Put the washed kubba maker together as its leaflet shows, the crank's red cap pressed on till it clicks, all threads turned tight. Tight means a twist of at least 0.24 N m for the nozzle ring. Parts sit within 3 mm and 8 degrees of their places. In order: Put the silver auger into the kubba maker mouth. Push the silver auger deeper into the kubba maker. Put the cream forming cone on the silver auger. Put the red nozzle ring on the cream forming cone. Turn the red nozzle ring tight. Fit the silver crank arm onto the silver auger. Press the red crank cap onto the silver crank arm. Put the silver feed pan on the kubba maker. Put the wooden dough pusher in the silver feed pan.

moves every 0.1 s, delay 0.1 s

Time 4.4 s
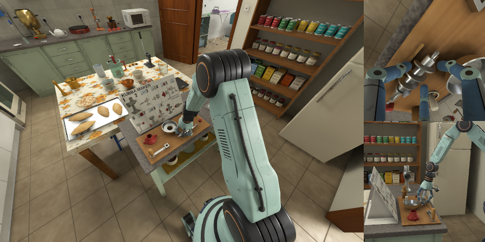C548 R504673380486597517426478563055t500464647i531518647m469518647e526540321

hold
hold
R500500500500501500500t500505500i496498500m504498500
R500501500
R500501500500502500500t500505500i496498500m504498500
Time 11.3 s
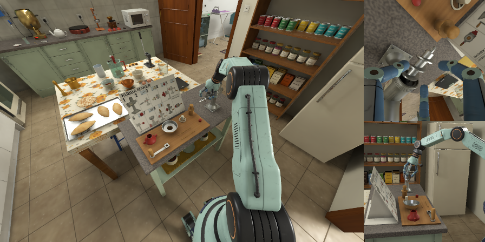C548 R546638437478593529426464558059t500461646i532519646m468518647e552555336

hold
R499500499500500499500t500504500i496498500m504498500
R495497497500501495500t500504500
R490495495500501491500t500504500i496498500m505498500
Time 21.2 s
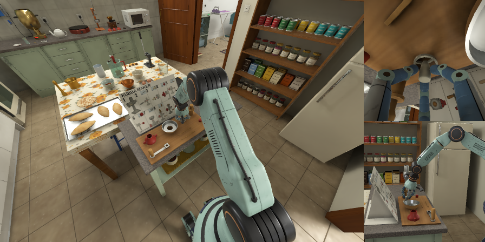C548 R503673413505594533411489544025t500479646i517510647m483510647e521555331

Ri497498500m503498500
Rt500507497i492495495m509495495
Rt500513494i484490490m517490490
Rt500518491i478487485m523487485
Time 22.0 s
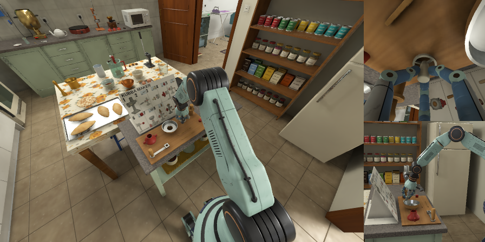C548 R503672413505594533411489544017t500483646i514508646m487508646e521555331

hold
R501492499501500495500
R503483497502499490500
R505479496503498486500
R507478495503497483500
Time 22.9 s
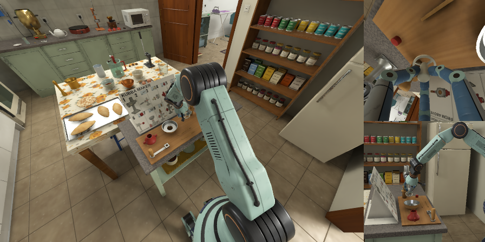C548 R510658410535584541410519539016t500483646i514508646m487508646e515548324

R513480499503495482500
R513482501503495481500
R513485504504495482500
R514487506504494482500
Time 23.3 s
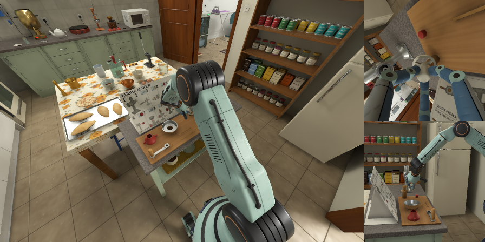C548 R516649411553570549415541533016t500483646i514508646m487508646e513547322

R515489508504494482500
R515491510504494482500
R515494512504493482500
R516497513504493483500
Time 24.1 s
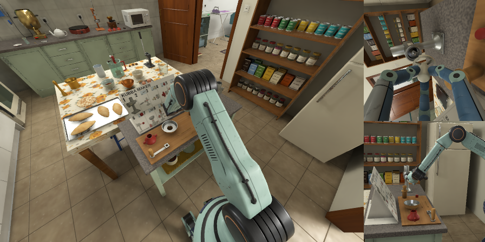C548 R529642421567533567438574526016t500483646i514508646m487508646e512556328

R518507518505492484500
R518508517506492484500
R517508516506492485500
R517507515505492486500
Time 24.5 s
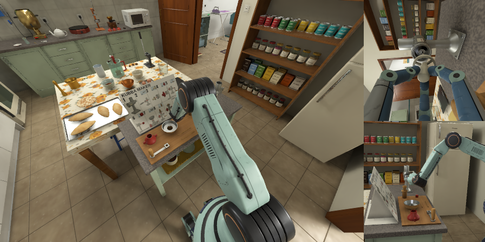C548 R537645430563509577456586526016t500483646i513508646m487508646e516568336

R515506513504494489500
R512505510503496493500
R508503505501498496500
hold
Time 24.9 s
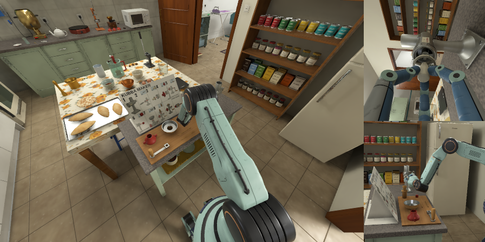C548 R542646435558497581466590528016t500483646i513508646m487508646e520574340

Ri481487487m517488489
R500500500
R500500501501501500500
R500499502501506500500
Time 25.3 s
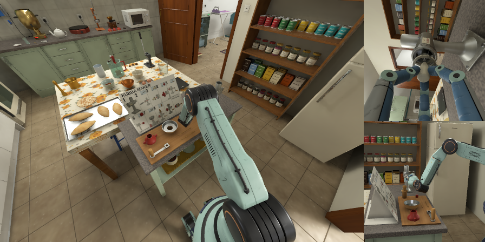C548 R543647435557496582467590528016t500483646i513508646m487508646e520575340

R500498504500512500500
R502499506500513500500
R506499508500511500500
R510499509
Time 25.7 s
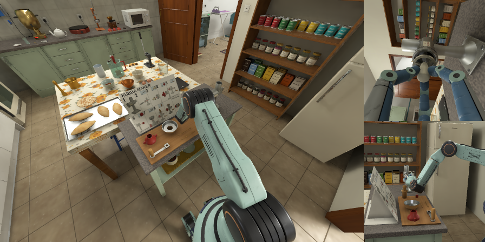C548 R544646437570495572472590533016t500482646i513508646m487508646e518581341

R511499509
R508499506
hold
R501499501
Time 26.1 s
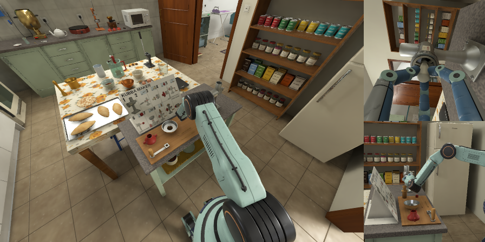C548 R548646440572495569473590534016t500483646i513508646m487508646e519582342

Rt500517491i482486488m517488489
Rt500513493i486489491m513490492
R500499500t500505498i495496498m505497498
Rt500499500i501501500m499501500
R500499500t500497500i502502500m497502500
R498499499t500495500i504502500m496502500
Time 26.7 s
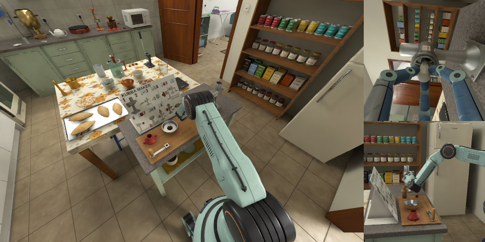C548 R548646440572495570473590534020t500481646i515510646m485509646e519582342

R489499492499501502500t500483500i515508500m484508500
R479499484498502504500t500487500i516508499m486508500
R473497480496504508500i512506500m489506500
R472495481494506513500i504502500
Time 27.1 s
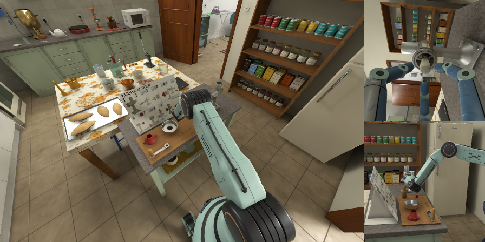C548 R540645434574502568468589532050t500467646i529517646m472516646e515577339

R471494480493506516500
R470494479492506516500
R468493478492506516500
R467494476492506516500
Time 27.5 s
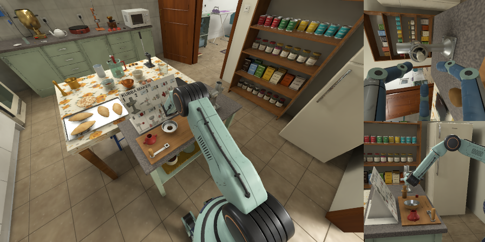C548 R527643425576527560450583526052t500467646i530517646m471517646e509566332

R465494474492505516500
R462494473491505517500
R461494472491505517500
R461494471492505516500
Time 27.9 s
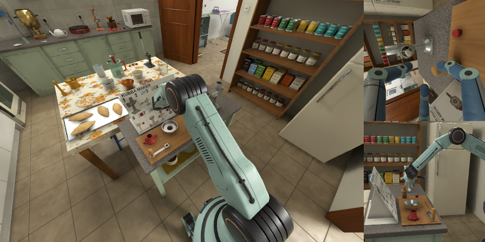C548 R513642414571549551435573521051t500467646i529517646m471517646e506558326

R459495469492504517500
R459497469491504517500
R459498469491504517500
R459499469492504517500
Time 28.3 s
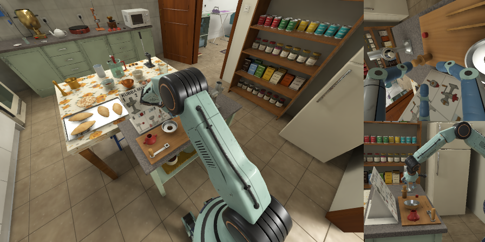C548 R493641398557573538418555517051t500467646i529517646m471517646e503548317

R459501469492504517500
R460503470492505517500
R461505471492505517500
R462507472492504517500
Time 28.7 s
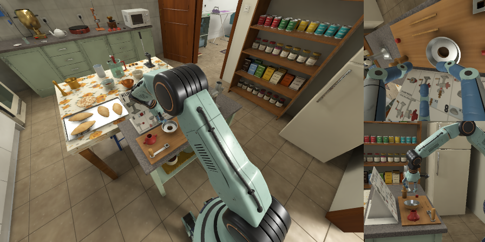C548 R475643384539588526408536517051t500466646i529517646m471517646e502544312

R464509474493504517500
R466511475493505517500
R468514478493506518500
R471516481494506517500
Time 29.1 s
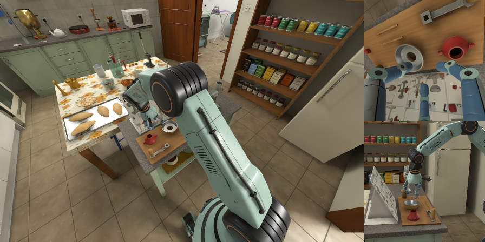C548 R459648373517597515403514521051t500466646i529517646m471517646e501542309

R477516485495506516500
R483517489495505514500
R489516494496505512500
R493515497498504509500
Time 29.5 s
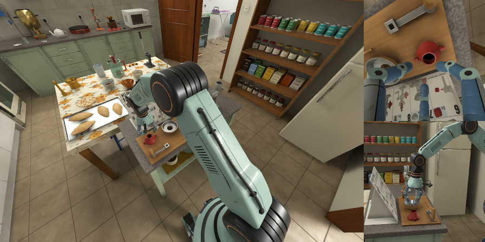C548 R450655367498600507404496528051t500466646i529517646m471517646e501543310

R496509499
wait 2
R501500500
R501501500
R501509499
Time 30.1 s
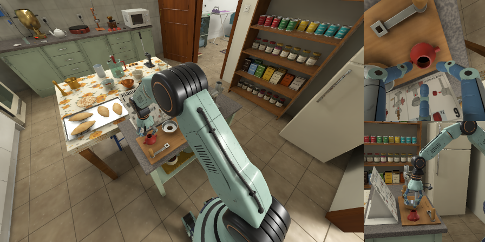C548 R449657366494600507405492530051t500466646i529517646m471517646e502543311

R500517499499500500500
R500522499
R500522500
R501519500500501501500
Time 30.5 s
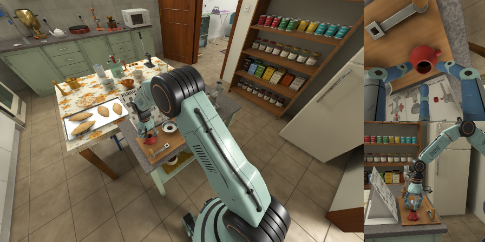C548 R449664366494600506405493530051t500466646i529517646m471517646e500547313

R500514500
R500508499500500500500
hold
hold
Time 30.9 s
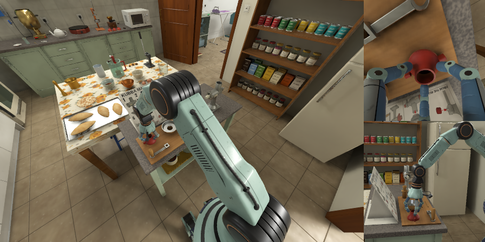C548 R450670366494600506405492531051t500466646i529517646m471517646e499550314

hold
Rt500504500i496498500m503498500
hold
Rt500504500m503498500
Rt500504500i496498500m503498500
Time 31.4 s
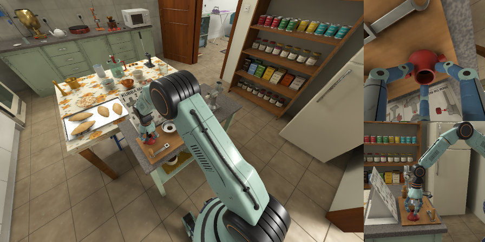C548 R450670366494600506405492531044t500470646i526515646m473515646e499550314

Rt500504500m503498500
Rt500504500i497498500m503498500
Rt500504500i497498500m503498500
Rt500501500i496498500m499500500
Rt500504499i495497498m505497498
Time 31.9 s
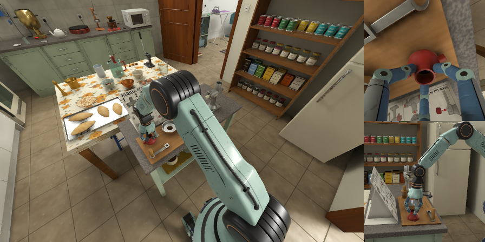C548 R450670366494600506405492531038t500474647i523513647m476514646e499550314

Rt500512495i485491493m516491493
Rt500516493i481489490m521488490
Rm520489491
hold
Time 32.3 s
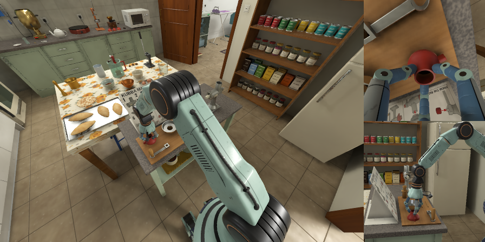C548 R450670366494600506405492531034t500476646i522512646m477513646e499550314

hold
R503491501501498496500t500515493i481489490m520488490
R507484502503495492500t500516493i480489490
R511482503504493489500
R514483505504493487500t500518492i477487488m523486488
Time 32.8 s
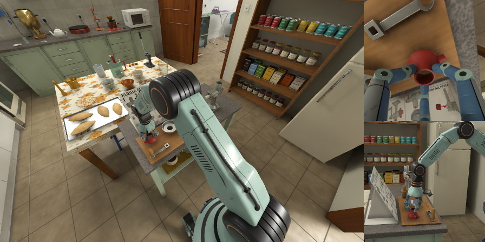C548 R452666367501600509403499526034t500476646i522512646m478513646e499548312

R517482508504493485500t500520490i475486485m525484485
R520482509505492484500m526484485
R522482511505492484500
R525481514505493484500
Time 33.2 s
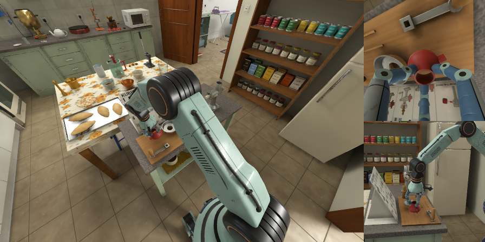C548 R460657371521596517403518515034t500476646i521512645m477513646e498546310

R528481516505494484500
R530481519505494484500
R532481521505494483500
R534481523506494483500
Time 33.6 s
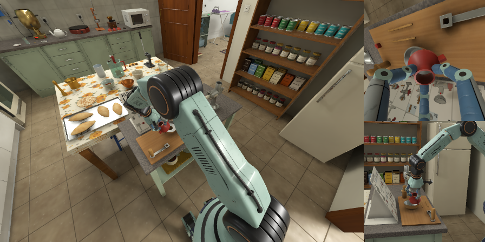C548 R473649379540588527409540508034t500476645i521512645m477513646e499545311

R535483525506494483500
R537485527506495483500
R537488529506495483500
R538490530506495483500
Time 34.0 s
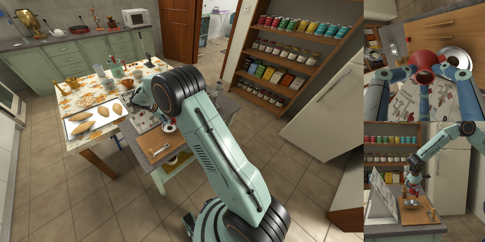C548 R489641390558573538420560506034t500476645i521512645m477513646e502546314

R538493530505495483500
R539496531506495483500
R539500532506494483500
R538503531506494483500
